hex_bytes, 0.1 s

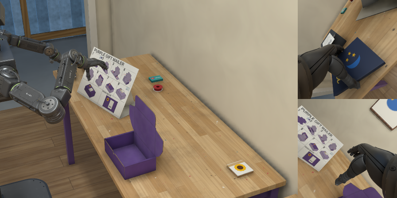R -264 992 1981, 25 94 22, 68 -33 66, 81, tips 12 -10 103, 18 89 104, 3 89 105, -11 90 102, -23 85 87. L -541 1304 2614, -2 100 8, -97 0 -23, 81, tips 12 15 100, 18 -99 98, 3 -98 100, -10 -99 97, -24 -92 82. Base. Camera 2118, 0 50 87, 100 0 0

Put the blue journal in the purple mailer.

800800800800800800000800800800800800800800800800800800800800800800800800800800800800000800800800800800800800800800800800800800800800800800800
